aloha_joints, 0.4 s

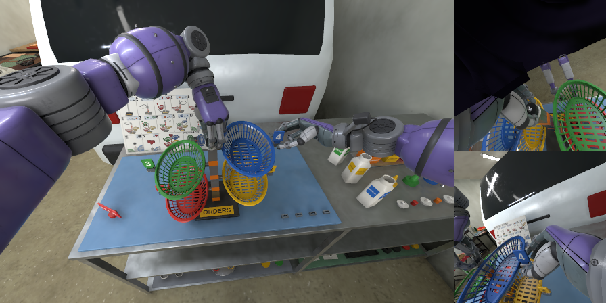R joints 95 76 -96 105 148 -19 -2, 497 -200 1068, 1 86 -50, 100 0 1, 24, tips 15 27 125, 24 66 125, 6 66 125, -10 40 66. L joints 109 5 -88 44 124 -108 -109, 492 -2 1092, 0 0 -100, 91 42 0, 24, tips 15 -27 124, 24 -64 125, 7 -67 126, -10 -43 56. Torso joints 491. Base. Head -6 44. Camera 134 -8 1389, 72 -8 -69, -11 -99 0
[1.911, 0.079, -1.533, 0.770, 2.166, -1.878, -1.905, 0.25, 0.015, -0.027, 0.124, 0.024, -0.064, 0.125, 0.007, -0.067, 0.126, -0.010, -0.043, 0.056, 1.665, 1.332, -1.675, 1.834, 2.584, -0.325, -0.030, 0.25, 0.015, 0.027, 0.125, 0.024, 0.066, 0.125, 0.006, 0.066, 0.125, -0.010, 0.040, 0.066, 0.491, 0.000, 0.000, 0.000, -0.108, 0.760]

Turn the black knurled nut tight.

[1.913, 0.070, -1.532, 0.753, 2.167, -1.882, -1.908, 0.29, 0.016, -0.024, 0.123, 0.024, -0.067, 0.125, 0.006, -0.069, 0.125, -0.010, -0.042, 0.056, 1.663, 1.332, -1.674, 1.832, 2.585, -0.326, -0.032, 0.24, 0.015, 0.027, 0.125, 0.024, 0.066, 0.125, 0.006, 0.065, 0.125, -0.010, 0.040, 0.066, 0.491, 0.000, 0.000, 0.000, -0.110, 0.760]
